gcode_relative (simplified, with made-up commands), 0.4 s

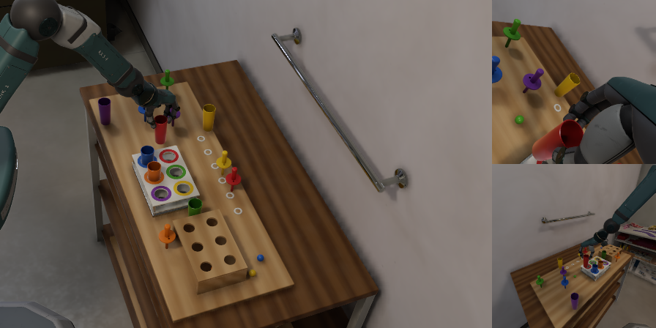R 494 361 972, 0 0 -100, 79 62 0, 30, tips 15 24 124, 24 69 125, 6 69 125. Base. Camera 488 -1052 2302, 13 68 -72, 99 -7 10

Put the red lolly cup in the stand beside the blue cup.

G91 G1 X19.1 Y-24.0 Z-13.1 A0.2 B0.2 C-3.3 S15.5
